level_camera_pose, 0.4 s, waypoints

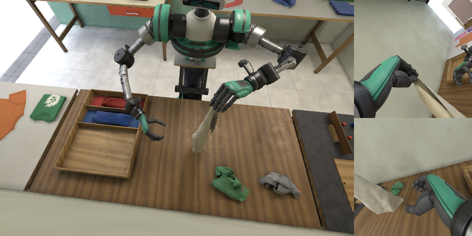R -72 773 343, 92 37 -11, -12 1 -99, 55, tips 15 12 124, 21 82 125, 4 82 125, -13 82 122, -28 84 109. L 146 499 329, -57 73 -38, 69 68 25, 0, tips 15 -46 123, 23 -54 127, 3 -49 127, -13 -47 121, -27 -49 110. Base. Camera 962, 1 88 48, 100 -1 0
R482693336592537489488501401055t500500500i500500500m500500500r500500500l500500500 L537625332443573462569568525000t500500500i500500500m500500500r500500500l500500500 B500500500

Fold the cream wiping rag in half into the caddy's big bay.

R484693337592537489488501401055t500501500 L538625335442576471577563511000t505470483i496522490m502511494
